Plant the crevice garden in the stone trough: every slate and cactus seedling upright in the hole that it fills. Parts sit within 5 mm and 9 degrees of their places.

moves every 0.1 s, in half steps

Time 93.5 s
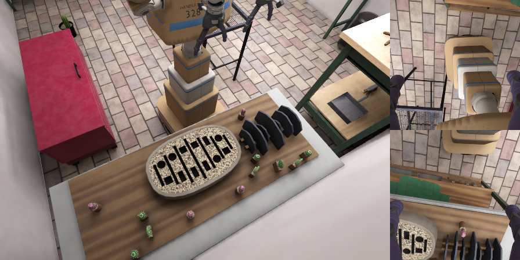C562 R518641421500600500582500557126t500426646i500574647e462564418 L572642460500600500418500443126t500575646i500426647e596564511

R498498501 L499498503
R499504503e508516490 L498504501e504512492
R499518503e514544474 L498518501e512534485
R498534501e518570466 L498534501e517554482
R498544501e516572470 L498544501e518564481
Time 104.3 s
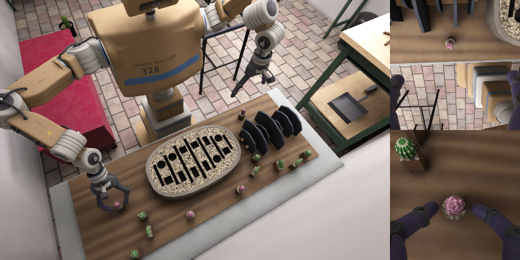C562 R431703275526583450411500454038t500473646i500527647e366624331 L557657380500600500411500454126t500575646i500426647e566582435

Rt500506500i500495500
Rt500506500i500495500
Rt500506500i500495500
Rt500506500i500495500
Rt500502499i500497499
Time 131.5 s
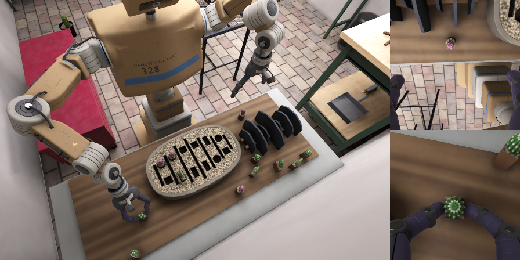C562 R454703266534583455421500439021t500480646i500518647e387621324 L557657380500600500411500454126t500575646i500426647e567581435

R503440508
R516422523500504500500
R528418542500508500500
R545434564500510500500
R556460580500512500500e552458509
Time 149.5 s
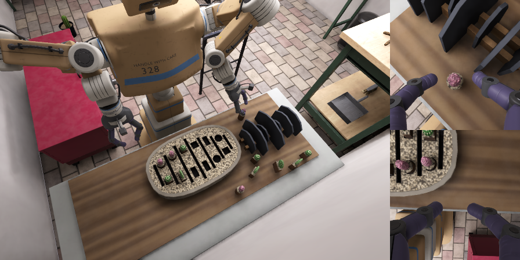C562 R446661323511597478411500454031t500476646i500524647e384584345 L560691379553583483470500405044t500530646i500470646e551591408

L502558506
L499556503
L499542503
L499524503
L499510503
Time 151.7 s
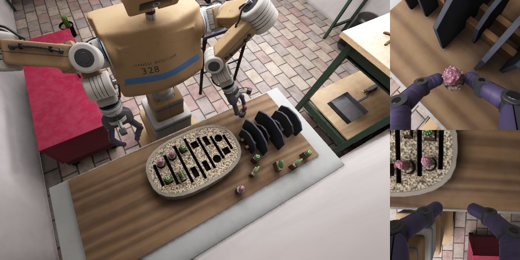C562 R446661323511597478411500454031t500476646i500524647e384584345 L558694377553583481467500406025t500519646i500478646e550594405

L454450453500530500500
L456472452500534500500
L456482452500536500500
L458488456500536500500
L459490457500538500500
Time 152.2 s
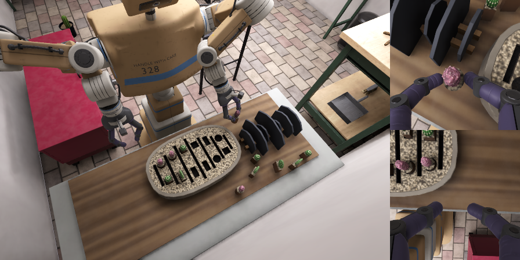C562 R446661323511597478411500454031t500476646i500524647e384584345 L547686365546583469443501418024t500519646i500478646e545589407

L459490457498538501500
L458490456498536501500
L457492454498536501500
L456494452498534501500e496506493
L456498452500532500500
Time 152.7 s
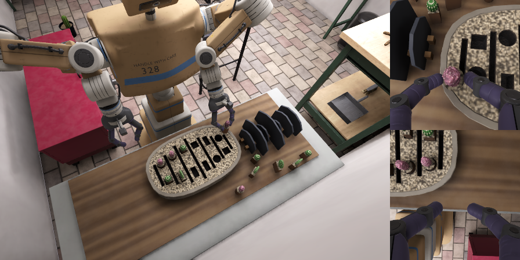C562 R446661323511597478411500454031t500476646i500524647e384584345 L534684350531583454417500445024t500519646i500478646e545590406

L468506466500522500500
L482512481498512501500
L493508493
L498502501
hold
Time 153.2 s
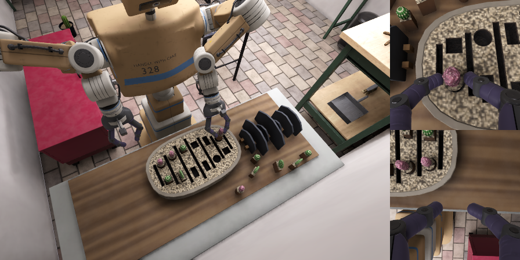C562 R446661323511597478411500454031t500476646i500524647e384584345 L529686344526583451411500454024t500519646i500478646e544593403

hold
L499506503501500497500
L499516503503500493500
L499524503
L499526503
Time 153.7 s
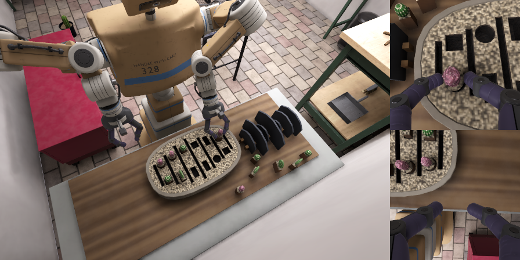C562 R446661323511597478411500454031t500476646i500524647e384584345 L529690344528583452411504454024t500519646i500478646e541595401

L501524502
L502520503
L501510504
hold
hold
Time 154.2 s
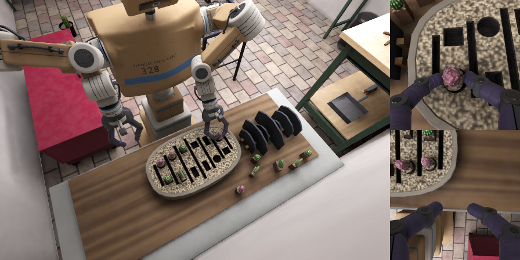C562 R446661323511597478411500454031t500476646i500524647e384584345 L529694344528583452411503454024t500519646i500478646e541598399

hold
hold
Lt500499500i500501500
Lt500501500i500499500
Lt500503500i500497500
Lt500505500i500496500
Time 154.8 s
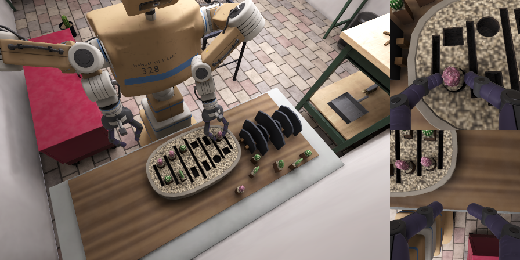C562 R446661323511597478411500454031t500476646i500524647e384584345 L529694344528583452411503454027t500520646i500477647e541598399

hold
Lt500504500i500499500
hold
L501492502
L501470502
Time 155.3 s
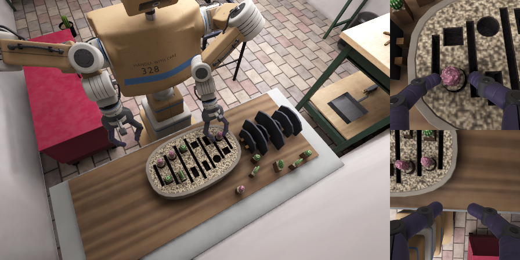C562 R446661323511597478411500454031t500476646i500524647e384584345 L529694344528583452411503454035t500525646i500474647e541598399

L504446502
L515424497500502500500
L531414489500506500500
L558436478500510500500
L583468469499514503500e567500535
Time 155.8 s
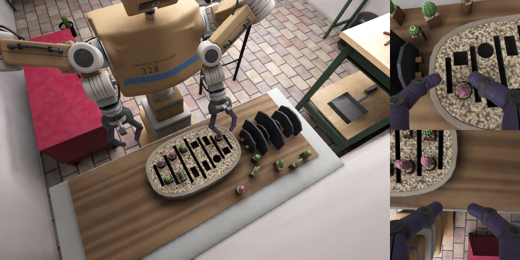C562 R446661323511597478411500454031t500476646i500524647e384584345 L533678342527583451410504457035t500526646i500474647e549589409

L595498463499516503500
L596512460498516501500e576542516
L593520462498516501500e577558511
L595522463498518501500e575568512
L595522465498518501500e557560510
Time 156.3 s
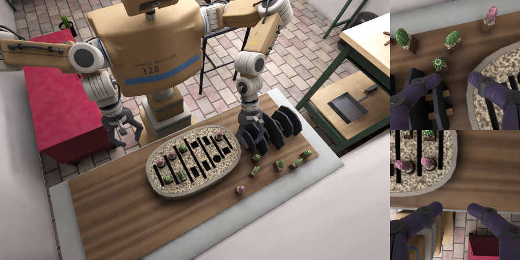C562 R446661323511597478411500454031t500476646i500524647e384584346 L561680330517583447404502472035t500526646i500474647e569600414

L594522464498518501500
L594520461498518501500
L591520463498516501500
L579518467497512499500
L568514472497510499500
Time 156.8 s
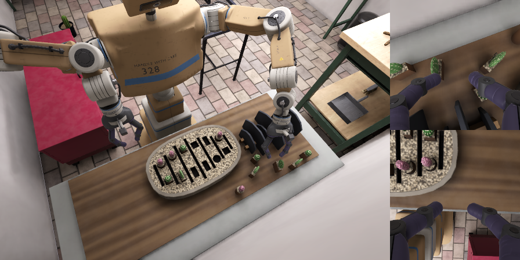C562 R446661323511597478411500454031t500476646i500524647e384584346 L585687319507583445401500487035t500526646i500474647e574612412

L549508479
L533504488
L514502496
hold
L498496501
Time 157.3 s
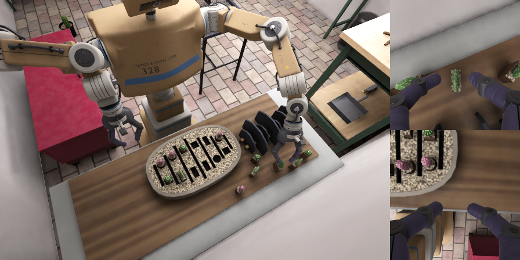C562 R446661323511597478411500454031t500476646i500524647e384584346 L593689316506583445401500489035t500526646i500474647e573617409

hold
L497496502500502500500
L498498504
hold
hold
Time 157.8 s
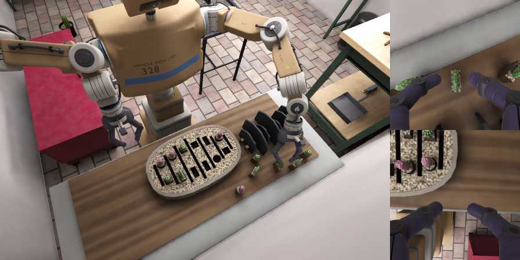C562 R446661323511597478411500454031t500476646i500524647e384584346 L593689316506583445401500490035t500526646i500474647e573617409

hold
L497496502
hold
L497496502
hold
L498496504
hold
L498510504t500498499i500503499
L499532503500498500500t500496499i500505499
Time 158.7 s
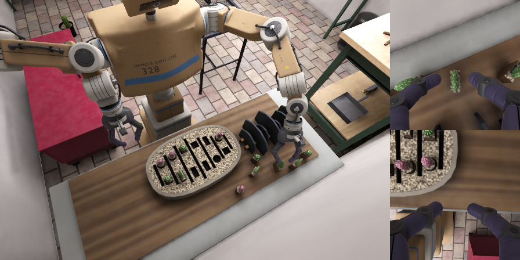C562 R446661323511597478411500454031t500476646i500524647e384584346 L593689316506583445401500490034t500525646i500475646e573617409

L499550503t500499500i500502500
L499556503t500498500i500503500
L499548503t500500501i500501500
L498532504t500498499i500504499
L498516504t500499500i500502500
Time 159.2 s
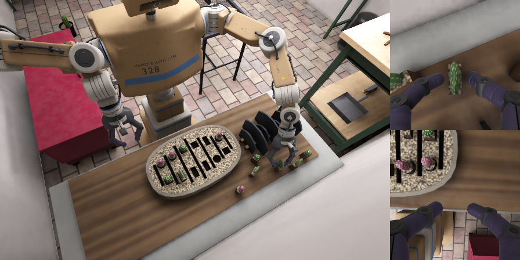C562 R446661323511597478411500454031t500476646i500524647e384584346 L593702316506583445401500489027t500522646i500479646e574625407

L498504504t500500501i500499501
Lt500501501
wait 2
Lt500494500i500505500
hold
Lt500494500i500505500
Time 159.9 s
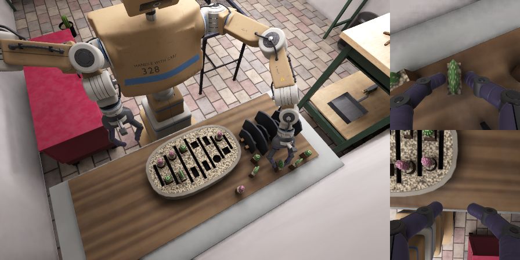C562 R446661323511597478411500454031t500476646i500524647e384584346 L593703316506583445401500489020t500518646i500482647e574626407

Lt500494500i500505500
Lt500495500i500505500
Lt500498499i500503499
Lt500497498i500506497
hold
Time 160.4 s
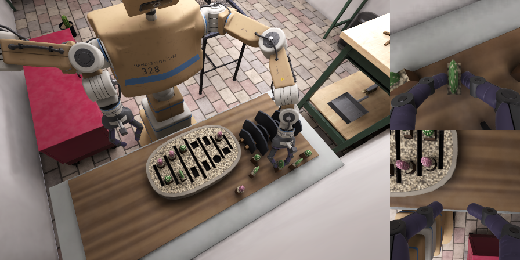C562 R446661323511597478411500454031t500476646i500524647e384584346 L593703316506583445401500489014t500515646i500484647e574626407

L497482502t500495499i500507498
L497456502t500495499i500506499
L484434508
L461422517500496500500
L438428522500494500500
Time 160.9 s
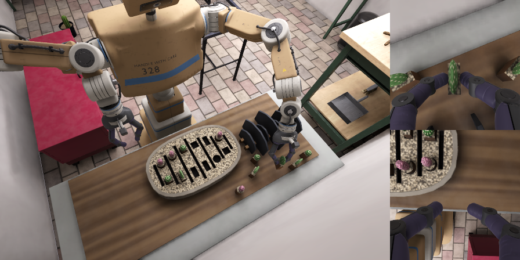C562 R446661323511597478411500454031t500476646i500524647e384584346 L589691317507583444401500488012t500514646i500485647e574617410

L418444528500492500500
L409460532500490500500
L406466532500488500500
L403470531502488499500
L401472532503488501500
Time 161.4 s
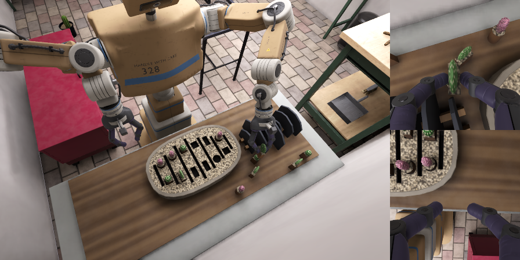C562 R446661323511597478411500454031t500476646i500524647e384584346 L565680325513583445402500478012t500514646i500485647e571604414

L403472531501488502500
L401470532500486500500
L404472533500486500500
L404472533501486502500e432464478
L404474533501486502500
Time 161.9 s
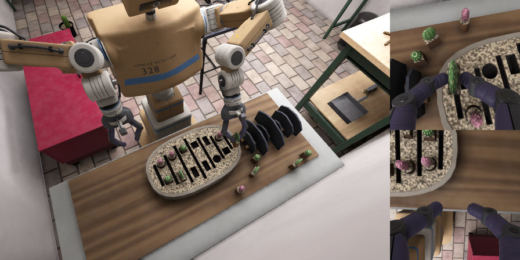C562 R446661323511597478411500454031t500476646i500524647e384584346 L542674332518582446405500468012t500513646i500485647e558595409

L402476534503488501500
L407494531501488502500
L414522529500488500500
L436546523500490500500
L466560513500492500500
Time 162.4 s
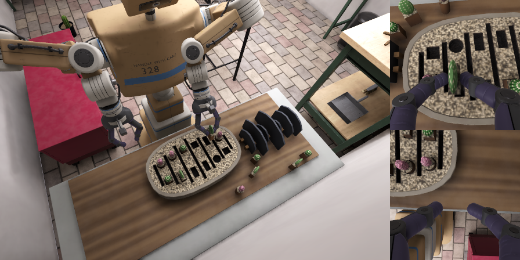C562 R446661323511597478411500454031t500476646i500524647e384584345 L516676341525583450410500456012t500513646i500485647e538593402

L490558507
L498546504501498502500
L501526504
hold
hold
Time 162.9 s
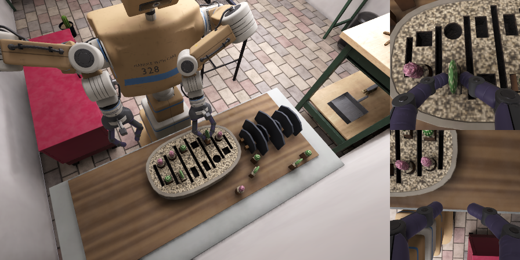C562 R446661323511597478411500454031t500476646i500524647e384584346 L515687341526583451411500454012t500513646i500485647e535599397

L501496502
hold
L501502502
L501510502499498498500
L502518503
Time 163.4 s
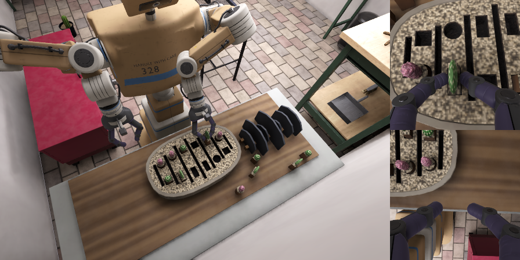C562 R446661323511597478411500454031t500476646i500524647e384584346 L515688341526583451411500454012t500513646i500485647e535600397

L502524503
L499526503
L501522502
L501516504
hold
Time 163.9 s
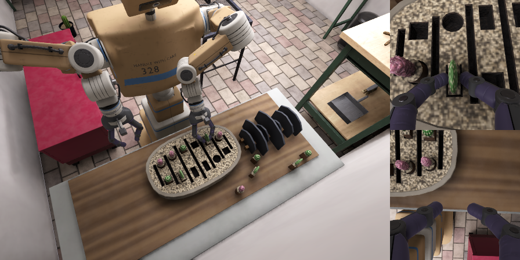C562 R446661323511597478411500454031t500476646i500524647e384584346 L515695341527583451412501453012t500513646i500485647e534604394

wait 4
L504498502
hold
hold
hold
Lt500498499i500503499
Lt500500501i500501500
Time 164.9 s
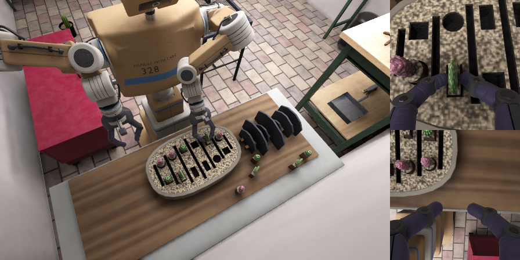C562 R446661323511597478411500454031t500476646i500524647e385584346 L515695341527583451412501453012t500514646i500485647e534604394

L501496502t500502500i500498500
Lt500504500i500495500
Lt500511499i500489500
Lt500519499i500483499
Lt500515500
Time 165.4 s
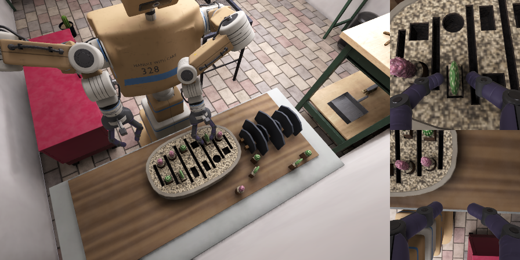C562 R446661323511597478411500454031t500476646i500524647e385584346 L516694341527583451412501453034t500526646i500475647e534604394

Lt500508500
Li500497500
hold
L501484504
L501458504
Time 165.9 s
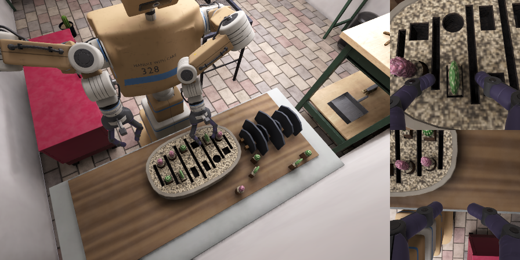C562 R446661323511597478411500454031t500476646i500524647e384584346 L515693341527583451412501453050t500534646i500467646e534603395

L504430502
L508410502e509446535
L527408497497498499500
L554424490
L579454485497496499500
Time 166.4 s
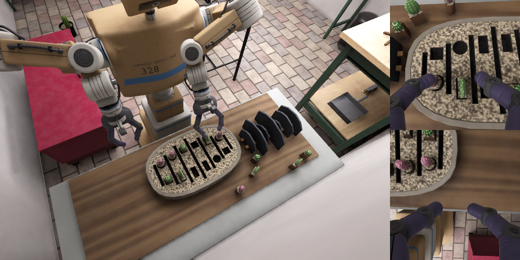C562 R446661323511597478411500454031t500476646i500524647e384584345 L521673340527582450412500453050t500534646i500467646e540591404

L596484482496496498500
L600508481496496498500
L600516481496496498500
L600518481496496498500
L598520480496496498500
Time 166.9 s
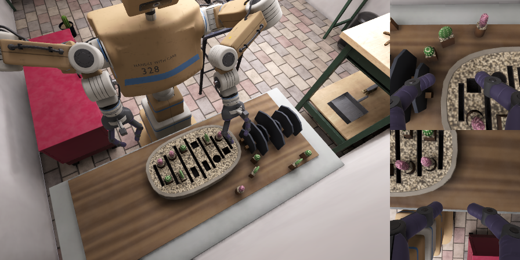C562 R446661323511597478411500454031t500476646i500524647e384584345 L545674334530581449413500450050t500534646i500467646e557595408

L598520480496494498500
L600518481496494498500
L598518480496496498500
L599520479495496496500
L598518480495496496500e538546506
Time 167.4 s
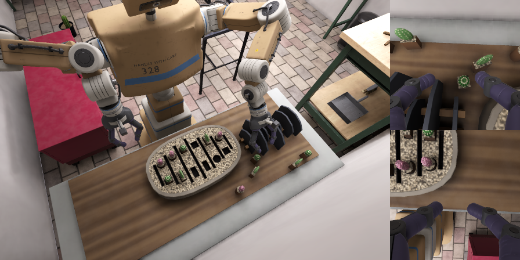C562 R446661323511597478411500454031t500476646i500524647e384584346 L575680327534578448416500446050t500534646i500467646e568604411

L598518480496496498500e538552506
L596520482496496498500e528550503
L598520480496496498500
L589518482496498498500
L577512482496498498500e506546491
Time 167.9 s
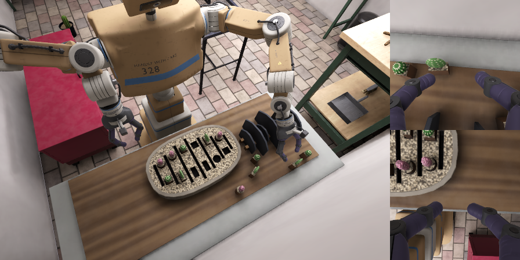C562 R446661323511597478411500454031t500476646i500524647e384584346 L601686321537577447418500443050t500534646i500467646e575616411

L559508487
L543508493497498499500
L524502496
hold
hold
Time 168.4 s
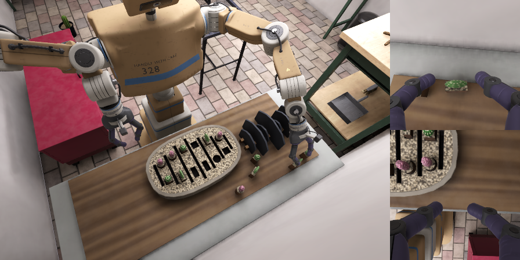C562 R446661323511597478411500454031t500476646i500524647e384584346 L612688318538576447419500442050t500534646i500467646e575622409

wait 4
L495498503
hold
hold
L499496503
hold
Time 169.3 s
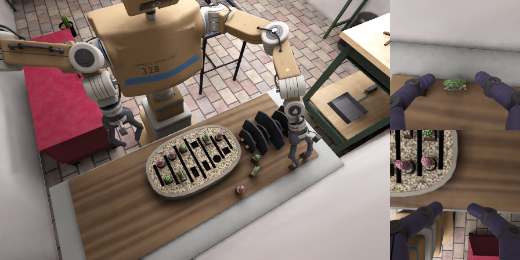C562 R446661323511597478411500454031t500476646i500524647e384584346 L612688318538575446419500442050t500534646i500467646e575622409

L498500504
L499520503
L502542503500502500500
L502554503
L501556504
